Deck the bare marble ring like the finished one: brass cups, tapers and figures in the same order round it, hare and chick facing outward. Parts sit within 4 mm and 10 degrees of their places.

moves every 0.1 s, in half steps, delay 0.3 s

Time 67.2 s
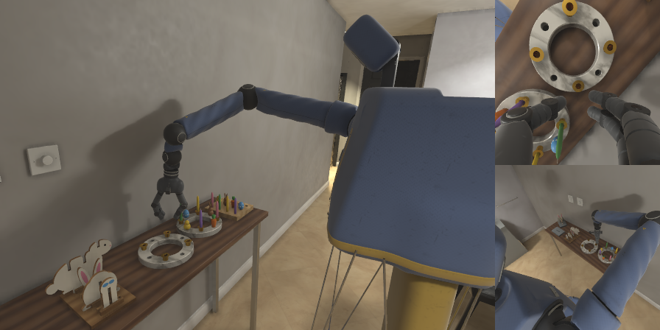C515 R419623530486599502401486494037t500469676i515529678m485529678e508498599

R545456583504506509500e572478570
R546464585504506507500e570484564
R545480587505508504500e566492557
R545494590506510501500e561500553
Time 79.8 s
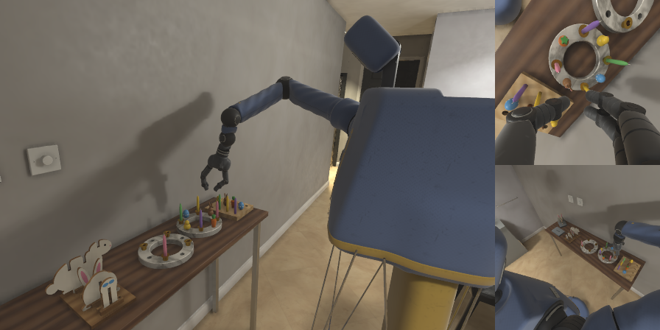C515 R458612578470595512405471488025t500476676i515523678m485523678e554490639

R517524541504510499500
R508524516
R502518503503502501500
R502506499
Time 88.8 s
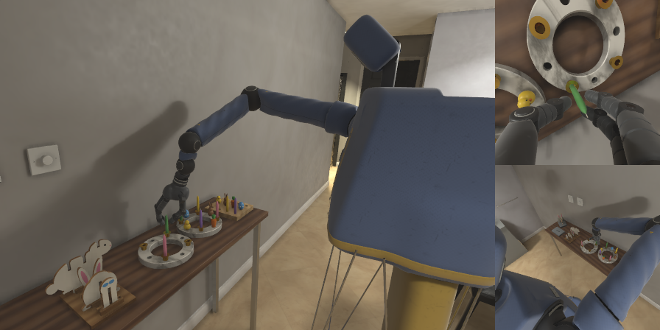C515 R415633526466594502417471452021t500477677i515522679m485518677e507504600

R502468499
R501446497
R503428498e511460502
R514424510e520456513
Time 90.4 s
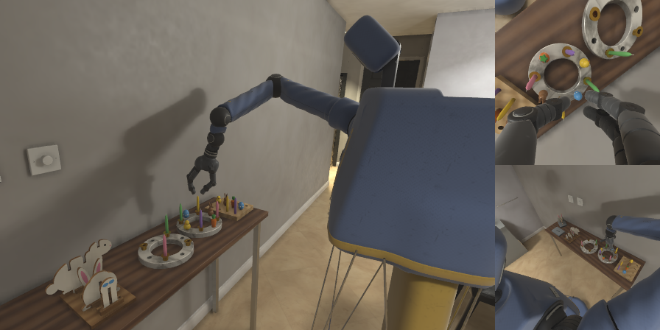C515 R446610560468594507410471467023t500476677i515522678m485521678e538488628

R569516572502510499500e580522553
R568518570500508500500e582528549
R567522569500508500500e586528547
R557522558501508502500e576528539
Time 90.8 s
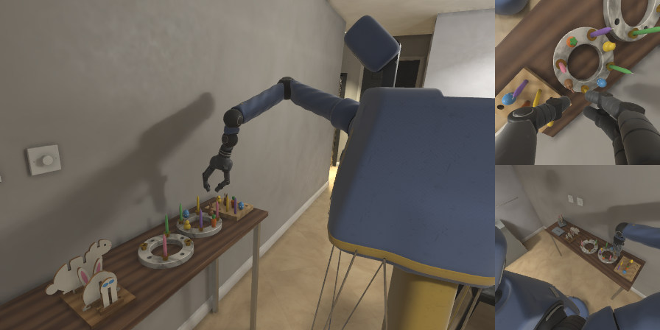C515 R461613577468594510407472476023t500476677i515522678m485521678e554490639

R543522544501506502500e560528530
R527522523500504500500e536524519
R512524507e514520510
R502516499
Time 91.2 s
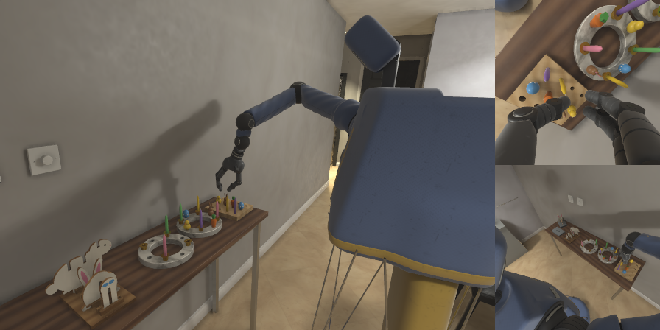C515 R475618592468594512406470481023t500476677i515522678m485521678e572495649

hold
hold
R503496498
hold
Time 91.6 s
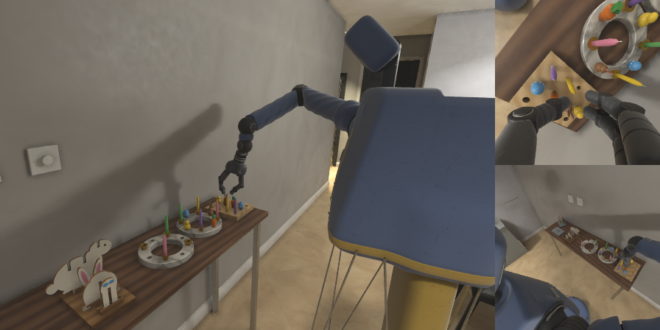C515 R477623594468594512406471482023t500476677i515522678m485521678e576499651

R502502499t500502499i500498499
R502520499t500505498i500496499m500498499
R502536499t500502499i500499499m500500501
R501546497t500503499i500498499m500498499
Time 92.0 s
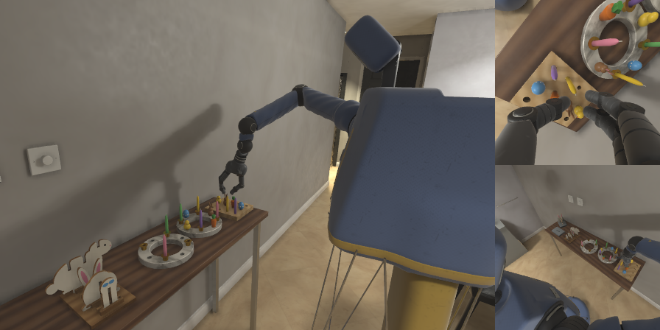C515 R477623594468594512406471482023t500476677i515522678m485521678e576499652

R502546496t500499501i500501501m500500501e491526501
R502536496
R502522496
R503510498
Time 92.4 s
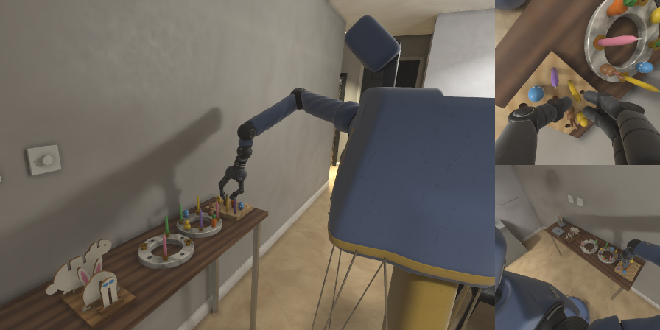C515 R477632594469594512406471482018t500480676i515520677m485520678e574504652

hold
R501496497
hold
hold
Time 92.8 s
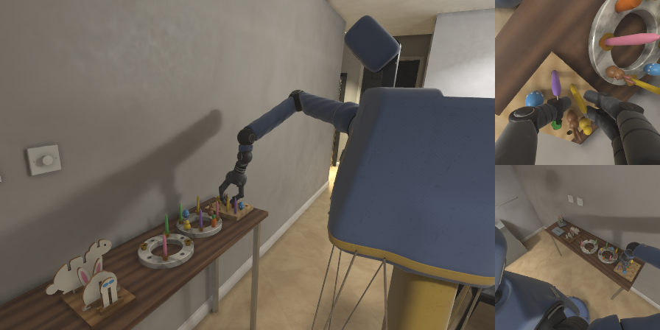C515 R477637594468594512406471482020t500478677i515521678m485521678e573506652

R499496498
hold
hold
R501498497
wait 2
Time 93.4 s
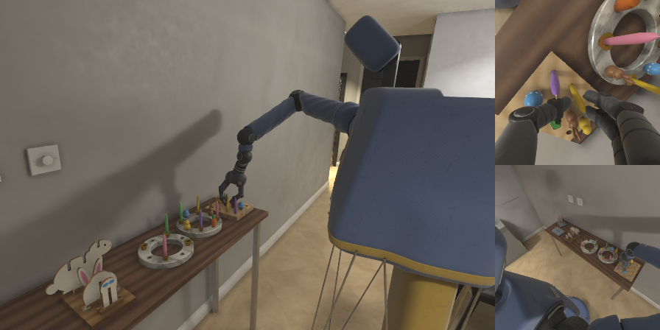C515 R477637594468594512406471482020t500478677i515521678m485521678e573506652

Rt500504500i500495500m500495500
Rt500505500i500494500m500494500
Rt500505500i500494500m500494500
Rt500505500i500494500m500494500
Rt500505500i500494500m500494500
Rt500505500i500494500m500494500
Rt500501499i500498499m500497499
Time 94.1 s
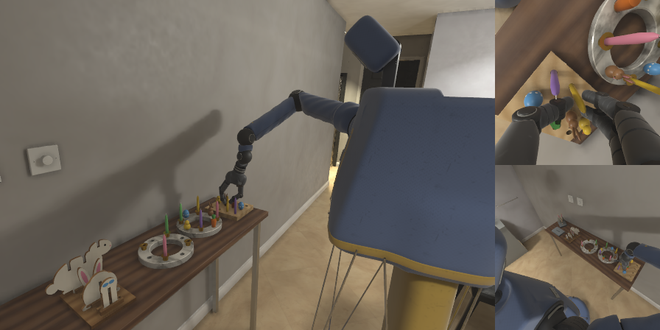C515 R477637594468594512406471482011t500483677i515516679m485516679e573506652

Rt500503498i500496497
R501496497t500505497i500494497m500498498
R501484497
R501470497
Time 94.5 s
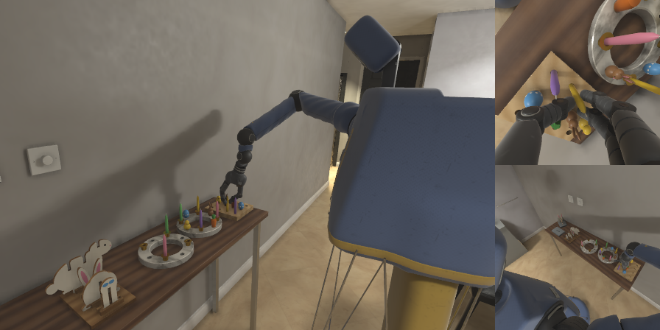C515 R477637594468594512406471482003t500485677i515513680m485509678e573506652

R502454499
R501438497e518472502
R498418489e515454497
R494404480e506450491
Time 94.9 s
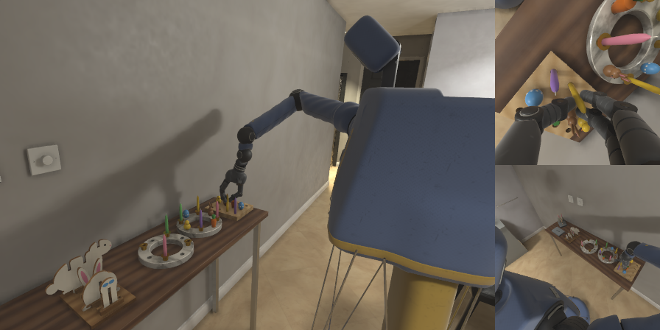C515 R477634594468594512406471482002t500486676i515513678m485508677e574505652

R485404462501496497500e490448485
R477412443501492497500e469448475
R471420430501490497500e455450467
R468428425502490496500e448454465
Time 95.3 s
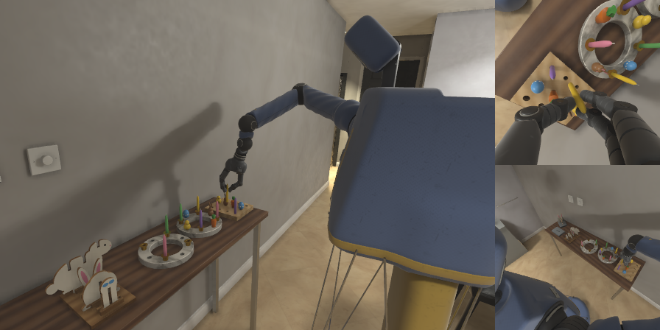C515 R476617593468594512406470482002t500486676i515513678m485508677e576496651

R467434421501490497500e444458458
R467438417501488497500e447458458
R466444415502486499500e445464457
R464454412500482500500e447468456
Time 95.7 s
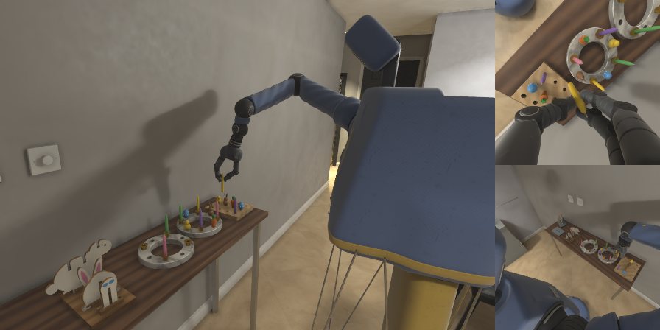C515 R470599579469594510407472475002t500486676i515513678m485508677e566483643

R465476413500480500500
R466498415500478500500
R467528417500478500500e437516462
R465546418500480500500e430526459
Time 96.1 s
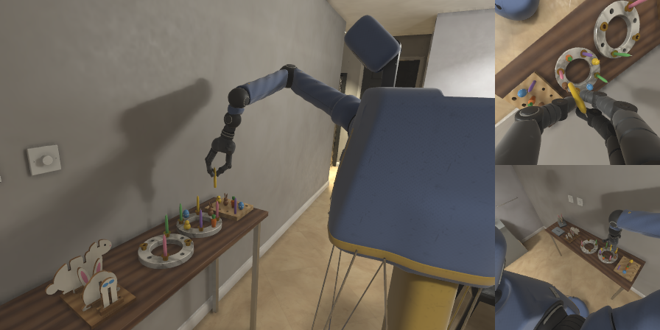C515 R462588560469595508410473465002t500486676i515513678m485508677e553474633

R467556417498484501500e430534459
R468560418499486503500
R470562422498490504500
R471564423498490504500
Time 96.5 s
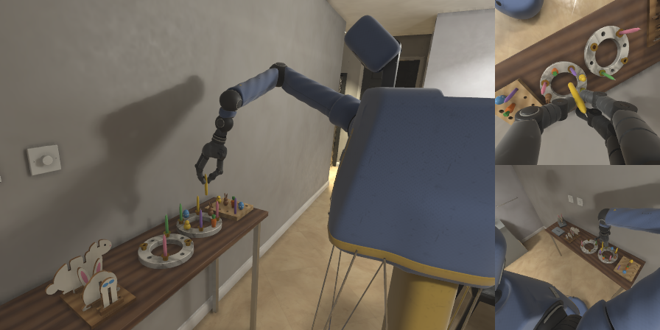C515 R454593541469595503417474451002t500486676i515513678m485508677e538475622

R471566426498490504500e440554460
R472566428497490502500e445548457
R477558439497490502500
R485548455498490504500
